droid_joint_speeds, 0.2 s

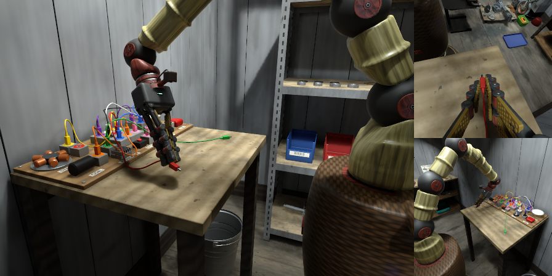R joints -11 30 8 94 26 77 13, 506 217 69, -49 34 -80, 31 93 20, 11. Torso joints 87. Base. Camera 191 737 310, 37 -87 -31, -92 -39 0

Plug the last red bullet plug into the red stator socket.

[-0.16, -0.08, -0.16, -0.24, -0.30, -0.21, 0.50, 1.00, 0.000, 0.000, 0.000, 0.00]
